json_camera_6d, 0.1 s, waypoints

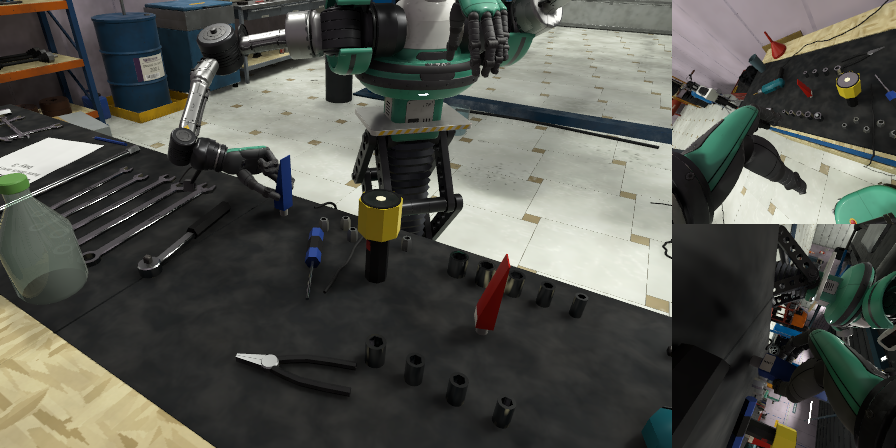R -119 -70 965, 75 63 -17, 53 -44 72, 28, tips 13 25 124, 24 68 125, 6 68 124, -10 43 56, -22 42 51. L 231 -294 806, -1 85 53, -22 -52 83, 96, tips 15 12 123, 21 -106 124, 4 -106 125, -13 -107 122, -28 -104 102. Camera 508, 1 -85 -53
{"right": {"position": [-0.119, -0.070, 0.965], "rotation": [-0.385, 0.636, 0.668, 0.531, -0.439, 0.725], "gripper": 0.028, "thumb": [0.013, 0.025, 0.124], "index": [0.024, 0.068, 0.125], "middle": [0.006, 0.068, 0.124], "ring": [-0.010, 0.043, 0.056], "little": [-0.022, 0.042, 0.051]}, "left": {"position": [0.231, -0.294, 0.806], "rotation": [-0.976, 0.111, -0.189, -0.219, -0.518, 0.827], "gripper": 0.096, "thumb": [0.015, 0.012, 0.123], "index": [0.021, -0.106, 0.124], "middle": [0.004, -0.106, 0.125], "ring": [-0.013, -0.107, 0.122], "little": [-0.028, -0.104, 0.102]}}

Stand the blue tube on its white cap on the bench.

{"right": {"position": [-0.119, -0.069, 0.965], "rotation": [-0.389, 0.632, 0.670, 0.530, -0.441, 0.724], "gripper": 0.032, "thumb": [0.013, 0.022, 0.124], "index": [0.024, 0.070, 0.125], "middle": [0.006, 0.070, 0.124], "ring": [-0.010, 0.043, 0.056], "little": [-0.021, 0.041, 0.052]}, "left": {"position": [0.231, -0.294, 0.806], "rotation": [-0.976, 0.111, -0.189, -0.219, -0.518, 0.827], "gripper": 0.096, "thumb": [0.015, 0.012, 0.123], "index": [0.021, -0.106, 0.124], "middle": [0.004, -0.106, 0.125], "ring": [-0.013, -0.107, 0.122], "little": [-0.028, -0.104, 0.102]}}
